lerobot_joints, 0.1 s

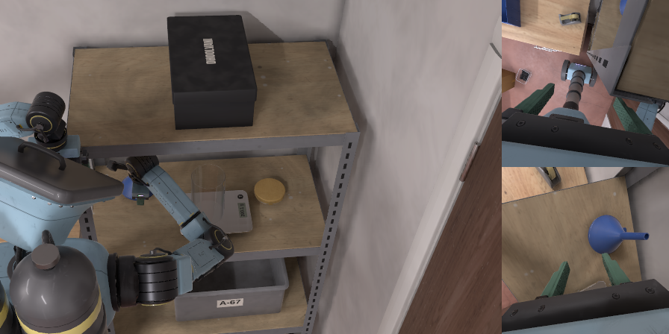R joints 42 29 -35 104 -140 101 -45, 515 -199 1130, 35 7 -94, 94 -10 34, 61. L joints 112 5 -66 97 -64 111 -79, 291 -31 1437, 0 0 -100, 0 -100 0, 110. Torso joints 495. Camera -775 -280 2558, 69 -13 -72, -13 -99 6
{"right_j1.pos": 42.4, "right_j2.pos": 29.3, "right_j3.pos": -35.0, "right_j4.pos": 103.8, "right_j5.pos": -139.6, "right_j6.pos": 101.4, "right_j7.pos": -45.5, "right_grip.pos": 55, "left_j1.pos": 111.8, "left_j2.pos": 5.4, "left_j3.pos": -66.0, "left_j4.pos": 96.6, "left_j5.pos": -63.7, "left_j6.pos": 111.4, "left_j7.pos": -79.0, "left_grip.pos": 100, "t1.pos": 494.8}

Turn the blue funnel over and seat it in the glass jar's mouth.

{"right_j1.pos": 60.3, "right_j2.pos": 23.9, "right_j3.pos": -54.8, "right_j4.pos": 86.0, "right_j5.pos": -133.9, "right_j6.pos": 102.3, "right_j7.pos": -52.9, "right_grip.pos": 51, "left_j1.pos": 111.8, "left_j2.pos": 5.4, "left_j3.pos": -65.9, "left_j4.pos": 96.5, "left_j5.pos": -63.6, "left_j6.pos": 111.5, "left_j7.pos": -79.1, "left_grip.pos": 100, "t1.pos": 493.9}
